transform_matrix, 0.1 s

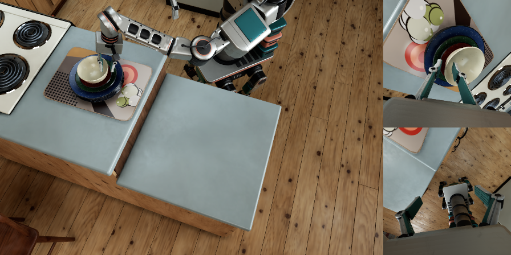R 416 52 365, 0 0 -100, 0 -100 0, 144. L 756 151 255, 30 -8 -95, 92 -25 31, 32. Camera 762 1001 1288, -18 -38 -91, -90 44 0
right matrix: 1.000 0.000 0.000 0.416 0.000 -1.000 0.000 0.052 0.000 0.000 -1.000 0.365; gripper: 0.144
left matrix: 0.258 0.919 0.300 0.756 0.966 -0.246 -0.077 0.151 0.003 0.309 -0.951 0.255; gripper: 0.032

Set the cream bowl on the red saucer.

right matrix: 1.000 -0.001 0.001 0.416 -0.001 -1.000 0.000 0.052 0.001 0.000 -1.000 0.365
left matrix: 0.258 0.919 0.299 0.750 0.966 -0.246 -0.077 0.153 0.003 0.309 -0.951 0.272
